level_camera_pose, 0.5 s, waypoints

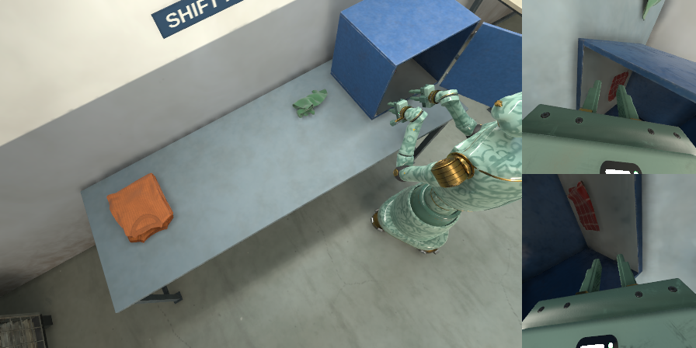R 694 1376 1017, -49 61 62, 29 79 -54, 29. L 570 1381 948, -28 62 73, -31 -78 55, 29. Base. Camera 1547, -10 92 39, 99 11 0
R673844504451561562529579446029 L642845487472562573469422555029 B500500500

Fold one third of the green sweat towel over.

R673844504451561562530579446029 B501627499
